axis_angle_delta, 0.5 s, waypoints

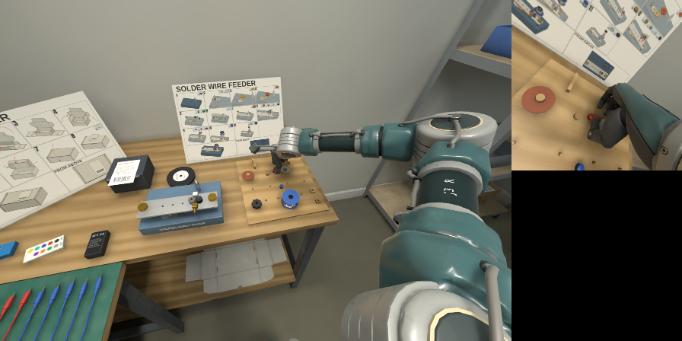R 563 -398 26, 1 -1 -100, 90 -44 1, 12, tips 17 28 107, 17 66 108, 6 43 75, -10 40 66, -21 39 59. Base. Head -31 44. Camera 123 -47 553, 61 -37 -70, -52 -86 0

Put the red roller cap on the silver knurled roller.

position: -0.2 0.1 -2.3; thumb: 0.0 0.0 0.0; index: 0.0 0.0 0.0; middle: 0.0 0.0 0.0; ring: 0.0 0.0 0.0; little: 0.0 0.0 0.0
base: 0.0 0.0 0.0
head: 0.1 0.0
